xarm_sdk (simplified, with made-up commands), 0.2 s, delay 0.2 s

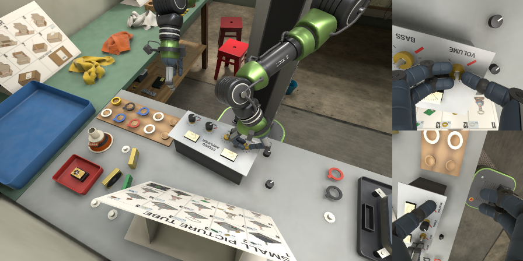R 432 -190 226, 0 0 -100, -91 -43 0, 60, tips 0 -39 138, 12 38 139, -12 37 139. L 483 119 120, 0 -1 -100, -17 99 0, 10, tips 0 13 128, 12 -15 131, -12 -11 129. Base. Camera 852 185 703, -48 -34 -81, -54 84 -4
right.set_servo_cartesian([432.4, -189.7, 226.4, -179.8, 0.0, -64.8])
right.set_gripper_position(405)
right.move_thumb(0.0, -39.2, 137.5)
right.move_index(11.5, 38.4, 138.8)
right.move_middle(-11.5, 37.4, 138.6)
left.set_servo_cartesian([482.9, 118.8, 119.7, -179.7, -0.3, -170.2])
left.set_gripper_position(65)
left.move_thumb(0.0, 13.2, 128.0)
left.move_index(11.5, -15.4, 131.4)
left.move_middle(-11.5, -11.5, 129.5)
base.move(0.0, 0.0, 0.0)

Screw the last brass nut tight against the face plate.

right.set_servo_cartesian([432.2, -189.7, 226.4, -179.8, 0.0, -64.8])
right.move_thumb(0.0, -39.1, 137.6)
right.move_index(11.5, 38.4, 138.9)
right.move_middle(-11.5, 37.7, 138.7)
left.set_servo_cartesian([481.8, 118.6, 118.6, -179.5, -0.1, -227.6])
left.set_gripper_position(0)
left.move_thumb(0.0, 7.5, 125.0)
left.move_index(11.5, -7.9, 127.7)
left.move_middle(-11.5, -8.2, 128.3)
